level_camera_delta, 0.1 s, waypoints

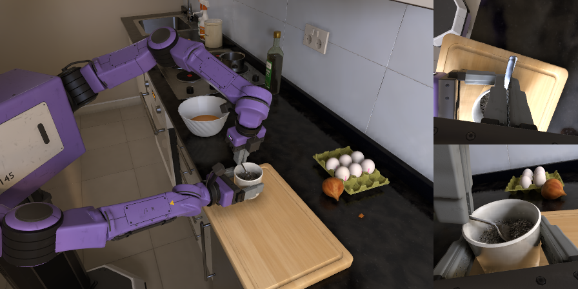R 81 597 646, 82 17 55, 56 0 -83, 81. L 56 547 681, -12 97 21, 87 0 50, 7. Camera 671, -1 59 81, 100 2 0

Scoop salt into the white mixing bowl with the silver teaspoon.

R499500500500500500491 L495498510477500487497
